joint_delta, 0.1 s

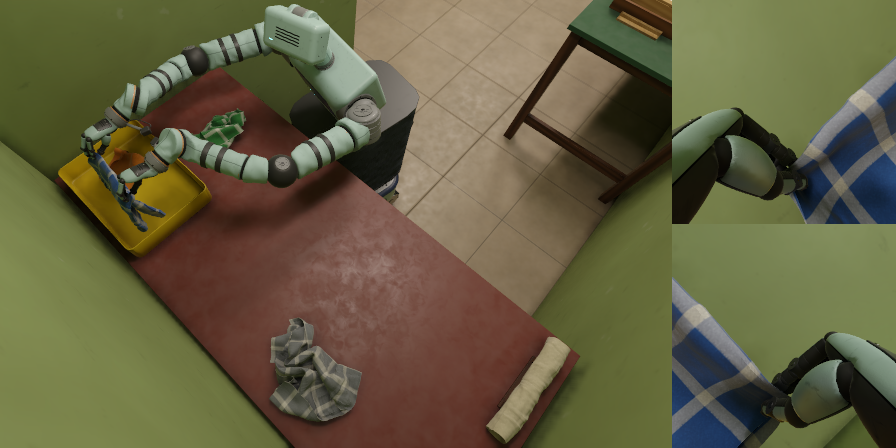R joints 101 40 -43 62 44 -55 55, 852 -122 219, 63 9 -77, 77 11 63, 1, tips 12 26 105, 18 39 104, 7 41 107. L joints 114 33 -67 60 43 -76 93, 829 54 219, 63 9 -77, -77 -11 -63, 1, tips 13 -27 106, 18 -40 105, 3 -42 106. Torso joints 84. Base. Camera 672 790 1178, -25 -32 -91, -81 59 1

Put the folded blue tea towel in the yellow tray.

R505470490432462567478499t503520493i498489495m498491495 L491480486447455560496499t502478492i498513494m501506497 B500500500
